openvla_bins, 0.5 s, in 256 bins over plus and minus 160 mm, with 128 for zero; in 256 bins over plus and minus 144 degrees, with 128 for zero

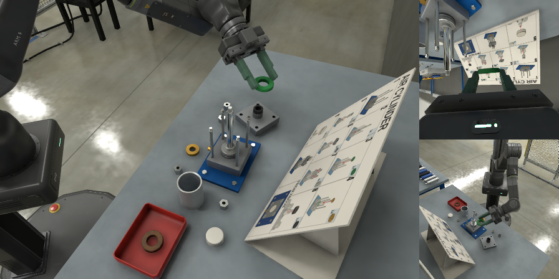R 126 -142 713, 47 87 -12, 85 -42 32, 47. Base. Camera 660, -4 -65 -76

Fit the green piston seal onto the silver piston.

70 162 85 126 135 134 85 128 128 128
